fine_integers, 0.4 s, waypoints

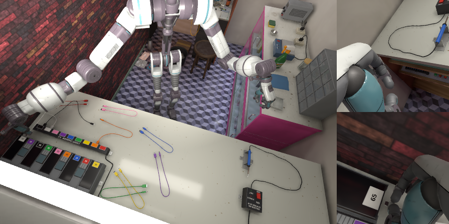R 471 -1024 66, 18 8 -98, -57 -80 -17, 0, tips 25 45 134, 28 71 137, 9 55 79. L 621 482 202, 0 1 -100, -94 -34 -1, 2, tips 24 -42 133, 27 -75 135, 9 -54 93. Base. Camera 1067 -280 1102, -48 15 -86, 22 97 5
47091,-102351,6610,-28502,9275,-2238,0,2520,4474,13399,2766,7077,13675,898,5549,7876,62148,48207,20152,-25669,17913,89,238,2389,-4168,13291,2691,-7491,13546,897,-5400,9280,0,0,0

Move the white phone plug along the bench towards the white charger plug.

33753,-93600,7556,-28512,9261,-2226,2,2697,5919,12575,2972,5794,12957,895,5551,7866,62100,48211,20130,-25670,17915,94,255,2381,-4153,13294,2615,-7490,13485,896,-5399,9337,17,-7,0
